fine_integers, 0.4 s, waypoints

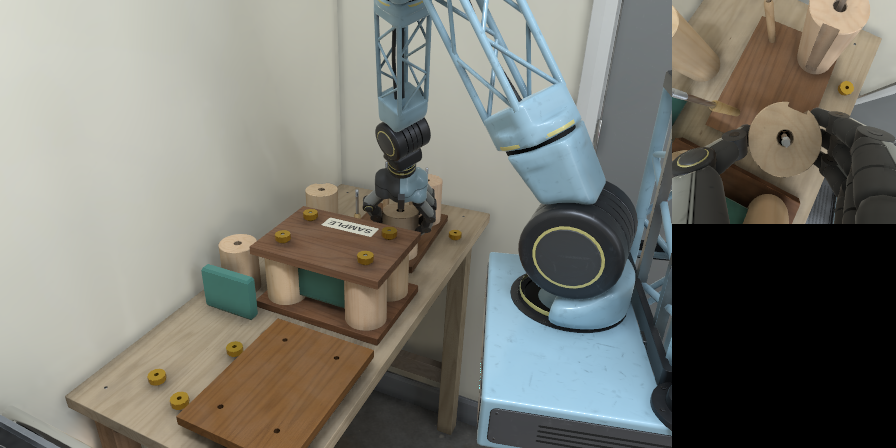R 375 -446 114, 7 -44 -89, -99 -16 0, 78, tips 0 -50 176, 30 42 178, 0 51 178, -30 44 178. Base. Camera 197 785 754, 23 -85 -47, -97 -25 -3
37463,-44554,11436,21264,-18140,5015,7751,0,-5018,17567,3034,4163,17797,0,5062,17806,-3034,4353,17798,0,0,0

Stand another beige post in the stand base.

37444,-44557,11472,21263,-18137,4995,8219,0,-5308,17573,3034,4398,17815,0,5294,17809,-3034,4584,17803,1,0,0
